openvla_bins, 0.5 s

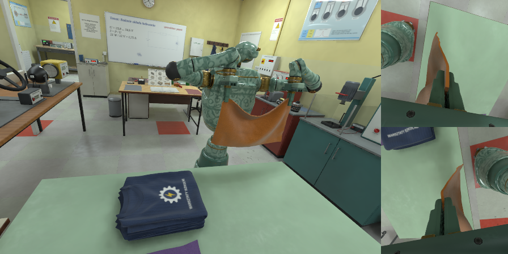R 185 -142 889, -8 96 26, -27 -27 92, 3. L 585 -138 1009, -8 96 26, 28 27 -92, 3. Base. Camera 1459, 13 -90 -41

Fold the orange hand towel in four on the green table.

123 163 144 130 128 128 1 123 162 144 129 128 128 0 128 128 128
